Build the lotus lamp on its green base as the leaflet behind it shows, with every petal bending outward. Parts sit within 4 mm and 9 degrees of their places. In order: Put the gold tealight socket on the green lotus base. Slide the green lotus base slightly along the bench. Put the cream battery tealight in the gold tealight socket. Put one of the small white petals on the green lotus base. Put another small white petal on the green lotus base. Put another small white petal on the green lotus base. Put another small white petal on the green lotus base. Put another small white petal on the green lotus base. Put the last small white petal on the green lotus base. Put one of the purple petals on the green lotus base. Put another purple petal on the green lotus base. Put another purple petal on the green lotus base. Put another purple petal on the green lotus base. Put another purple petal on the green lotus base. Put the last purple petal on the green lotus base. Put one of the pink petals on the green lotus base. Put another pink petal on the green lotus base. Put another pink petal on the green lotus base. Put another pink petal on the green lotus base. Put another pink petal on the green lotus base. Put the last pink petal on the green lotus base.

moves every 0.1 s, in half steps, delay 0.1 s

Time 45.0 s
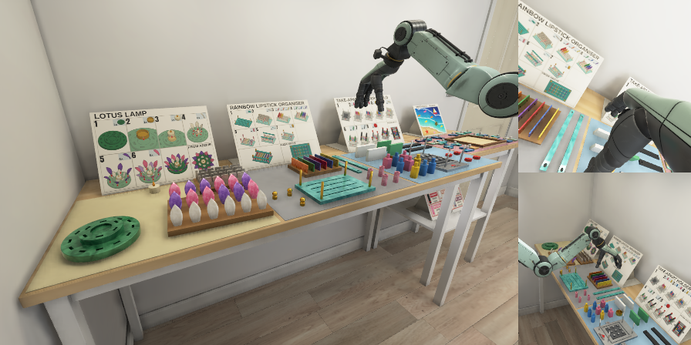C520 R607520493500600500477500597115t519487648i527625649m505626650r484626645e648506396

hold
Rm500498500
Ri497500500m500477498r500488501
Ri495500500m501448482r500451492
Ri493500499m502435455r502430465
Rm502453449r503439438
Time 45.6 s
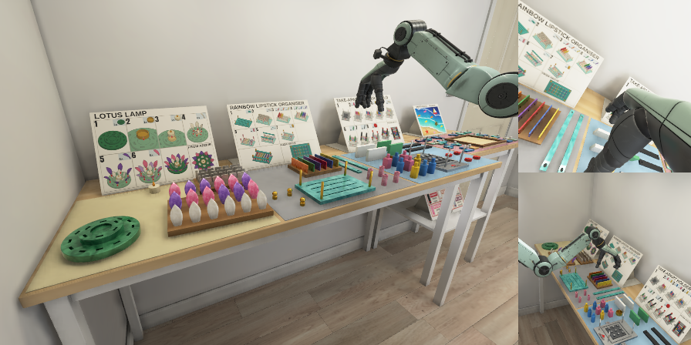C520 R607520493500600500477500597092t519487648i522624649m506573631r483577636e648506396

Rm502479463r504471444
Rm501495486
Rm501498492
Ri500501500m500500494
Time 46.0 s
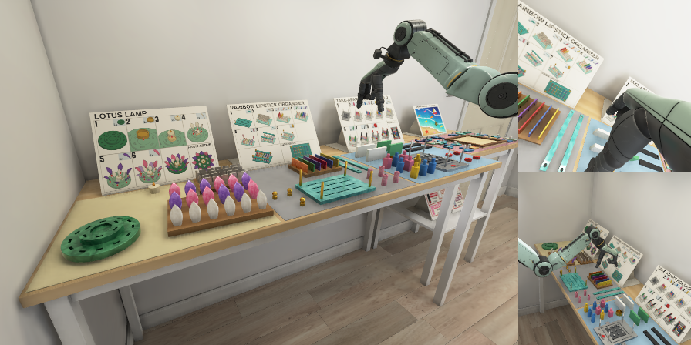C520 R607520493500600500477500597081t520487647i520621650m508552594r487548581e648506396

R504494502500502500500t500503501i500497500r500500499
R508488503500504500500t500507501i500494500
R521496511500512500500t500510501i500491500
R536518519500522500500t500511500i500490500
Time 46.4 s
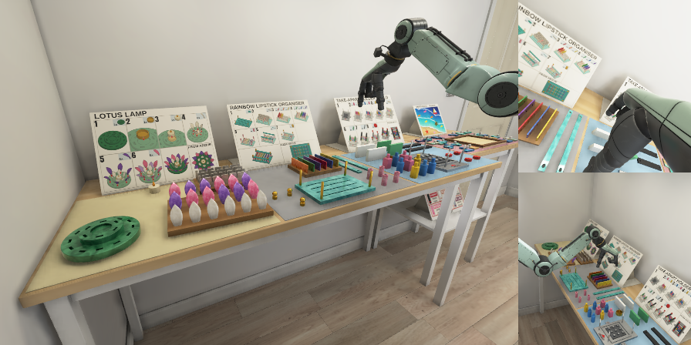C520 R609519494500600500482500598071t520494649i520614650m508553589r487548580e649505397

R553544525503530500500t500510500i500490500
R565564533503538500500t500511500i500489500
R572574535503542500500t500511500i500489500
R573582536504544499500t500511500i500495500
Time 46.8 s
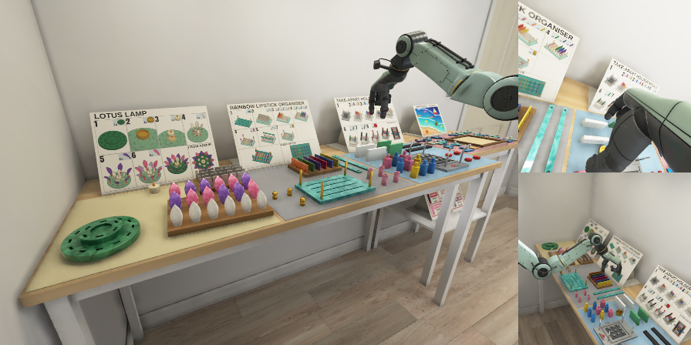C520 R623531501500600501510499600051t520507649i520601650m508553589r487548580e653508395

R575584538504544499500t500510500i500495500
R573586536504542499500t500502500i500496500
R571586536503542497500t500514499i501481498m500500497r500501497
R566586534503540497500t500501500i500498500m500500501r499500500
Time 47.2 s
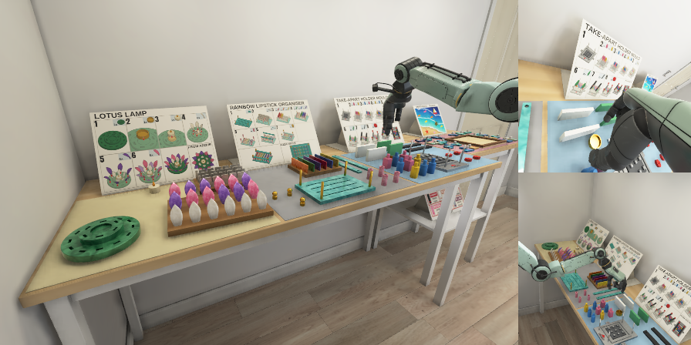C520 R639550509501600502542497591037t520516649i520592650m508553589r487548579e656507397

R555576528504532499500t500504500i500498500m500500501
R542564519503524497500t500496500i499508501r500500502
R525550513503516497500i499504500
R513538505503508497500
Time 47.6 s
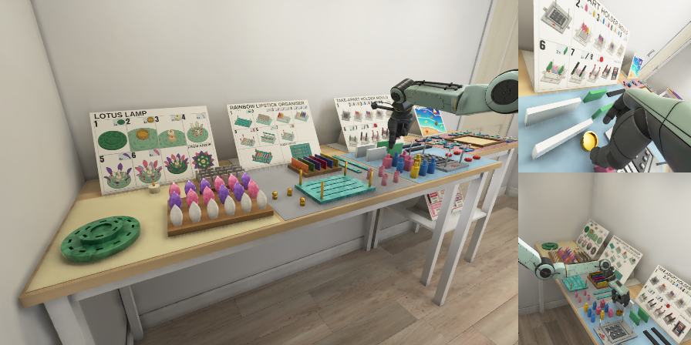C520 R649565514503600503558496581036t520518649i520593650m508553590r487549580e656503402

R504524502501504499500
R501508501
hold
hold
R501502499
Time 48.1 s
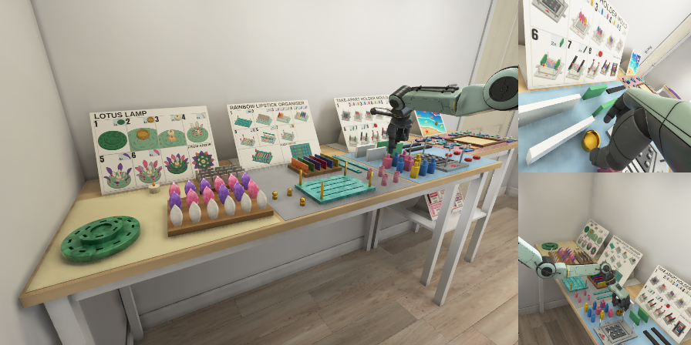C520 R650568514503600504560495580037t520517648i519594650m508553590r487549580e656502403

R500514500
R499526501
R497532500
R500532500
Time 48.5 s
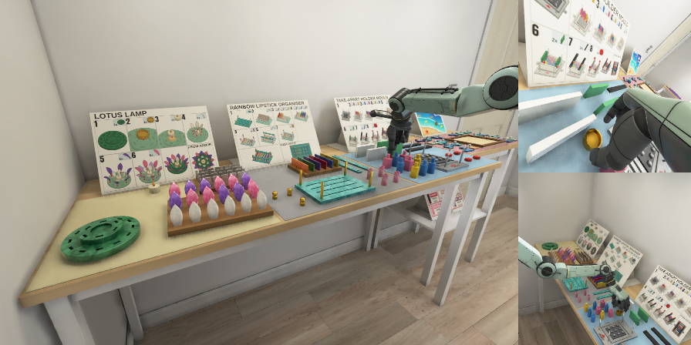C520 R650572514503600504560495580037t520517648i519594650m508553590r487549580e656501404

R500530500
R500526500t500503500i500498500
R500514500t500506500i500495500
R500504500
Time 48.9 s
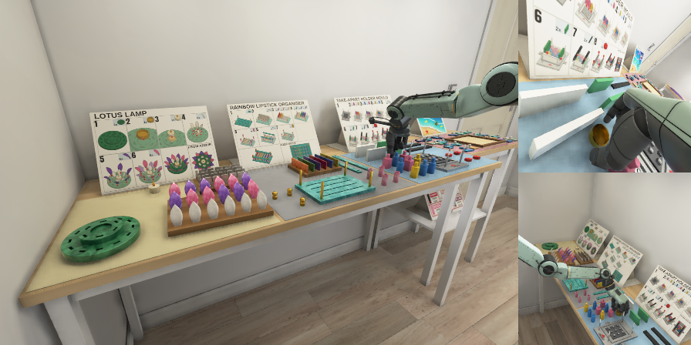C520 R650579514503600504560495580036t520519648i519594650m508553590r487549580e655500405

Rt500504500i500495500
Rt500503500i500495500
Rt500503500i500495500
Rt500503500i500495500
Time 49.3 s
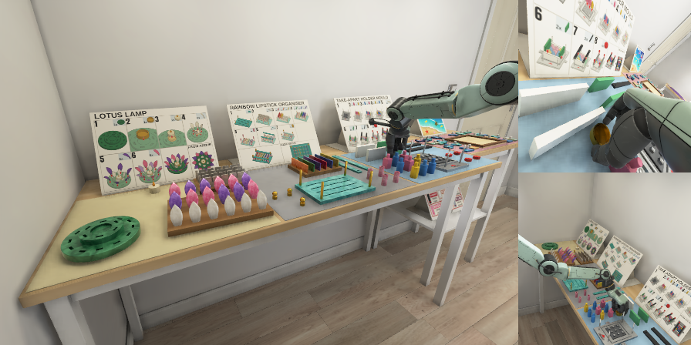C520 R650579514503600504560495580027t520524648i520588650m508553590r487549580e655500405

Rt500503500i500495500
Rt500499500i500499500
Rt500504499i500495499m500500499r500500499
Rt500510498i501491498m500500496r500500496
Rt501513498i502488498
R500498500m500500496r500500496
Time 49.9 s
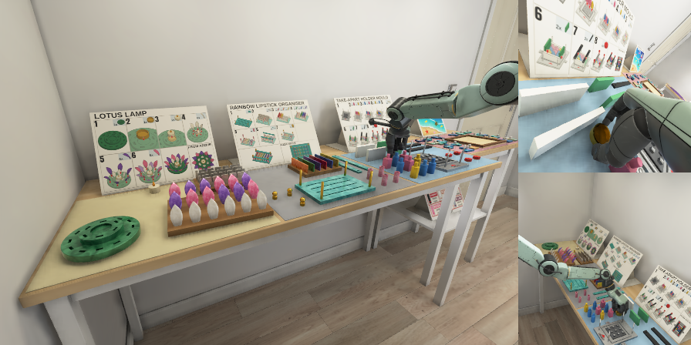C520 R650579514503600504560495580024t519526648i520584650m508553587r487549578e655500405

R499482499t501513498i502487497m500500496r500500497
R499466496i501487497m500500496r500500497
R496456484500498500500t501512498m500500496r500500497
R496452471499496501500m500500496r500501497
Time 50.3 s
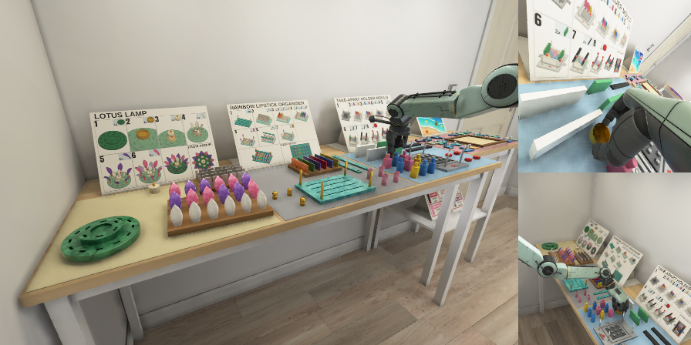C520 R649574513503600504560495580023t520526648i520584650m508553582r487549574e656504401

R495452464499496501500
R492450456499494501500m500500497r500501497
R488452446497492500500m500501497r500501497
R487452441496492501500
